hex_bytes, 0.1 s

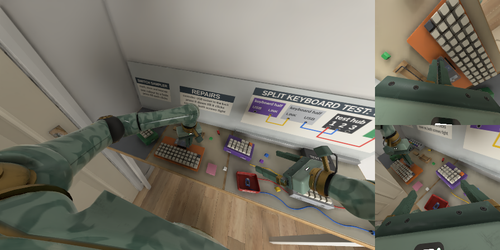R 301 424 213, -42 58 70, 86 0 51, 110. L 6 548 380, -1 100 -1, -96 -1 -27, 5. Base. Head 21 47. Camera 598, 0 73 68, 100 0 0

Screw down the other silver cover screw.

8008008008008008000128008008007FC804AAFFF9800800800800800
